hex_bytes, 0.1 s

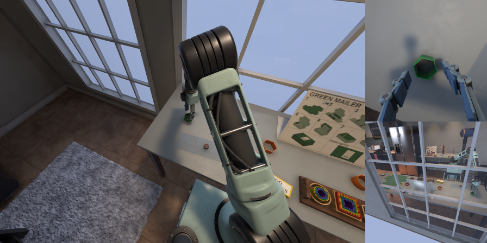R 40 641 514, 0 100 -1, 34 -1 -94, 68. Base. Camera 710, 0 82 57, 100 0 0

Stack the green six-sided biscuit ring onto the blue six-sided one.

7FD7F483E800800800824800800800
